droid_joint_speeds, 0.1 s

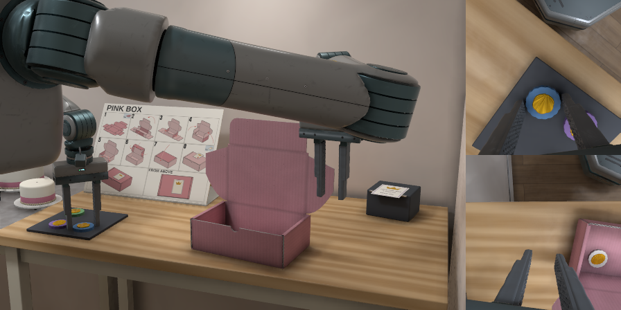R joints 72 48 -74 99 76 -91 35, 637 -300 175, 7 2 -100, -23 97 0, 36. L joints 80 55 -121 129 56 -69 152, 409 296 24, 3 7 -100, -92 39 0, 58. Torso joints 767. Base. Camera -368 -933 529, 72 66 -23, 67 -74 0

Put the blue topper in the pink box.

[0.00, 0.00, 0.00, 0.00, 0.00, 0.00, 0.00, 0.72, -0.02, -0.01, 0.00, 0.00, -0.02, 0.00, 0.01, 0.56, 0.000, 0.000, 0.000, 0.00]
